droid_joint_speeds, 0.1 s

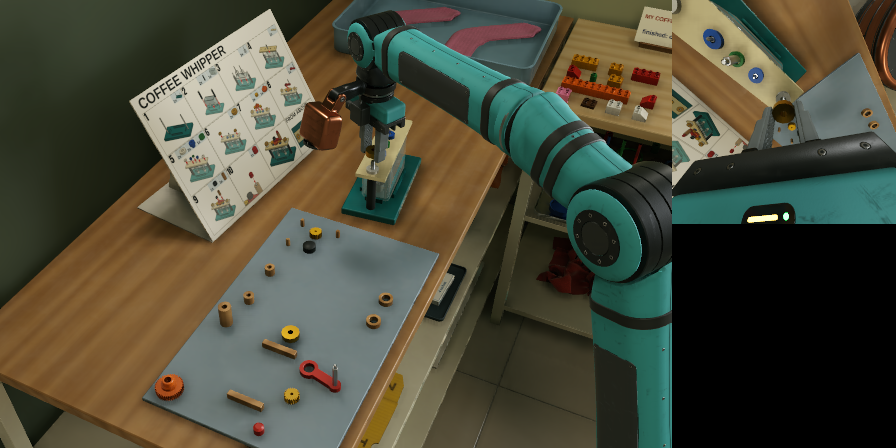R joints 54 14 83 0 83 -97, 498 -604 155, 0 0 -100, -68 73 0, 28. Camera 458 527 980, 7 -74 -67, -100 -10 1

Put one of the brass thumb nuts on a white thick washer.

[-0.01, 0.01, 0.06, 0.00, -0.07, 0.00, 1.00]
